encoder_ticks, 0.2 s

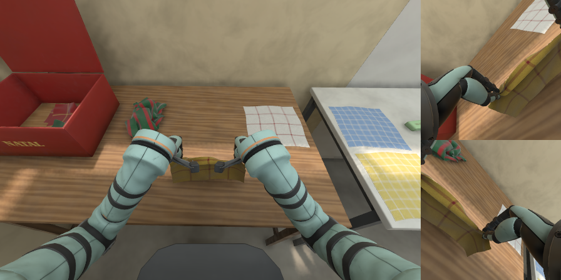R joints 31 12 -32 133 72 -163 115, 394 -82 941, 0 1 -100, 100 -2 0, 0, tips 13 33 105, 19 41 105, 3 38 104. L joints 30 13 -29 134 69 -158 108, 397 95 940, 0 0 -100, -100 1 0, 0, tips 14 -31 104, 18 -39 105, 3 -36 105. Torso joints 257. Base. Head 0 46. Camera 128 0 1376, 61 0 -79, 0 -100 0
2400,2182,1687,3561,2862,197,3353,0,13,33,105,19,41,105,3,38,104,2384,2194,1716,3572,2836,247,3273,0,14,-31,104,18,-39,105,3,-36,105,257,0,0,2048,2048,2570

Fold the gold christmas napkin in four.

2398,2179,1689,3561,2865,192,3353,0,16,61,91,15,23,96,5,31,100,2383,2190,1718,3570,2840,240,3274,0,16,-56,93,15,-22,95,4,-30,100,257,0,0,2048,2049,2570
